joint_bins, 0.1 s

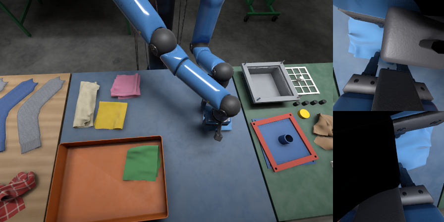R joints -46 58 31 3 -87 -134, 524 257 34, -1 5 -100, 0 100 5, 51. L joints 6 -2 127 -2 -111 -7, 435 258 34, 23 5 -97, -1 -100 -5, 51. Torso joints 603. Base. Camera 738 10 704, -39 5 -92, 0 100 6

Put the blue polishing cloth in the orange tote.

128 128 126 128 130 130 138 128 127 127 128 129 128 138 128 128 128 128
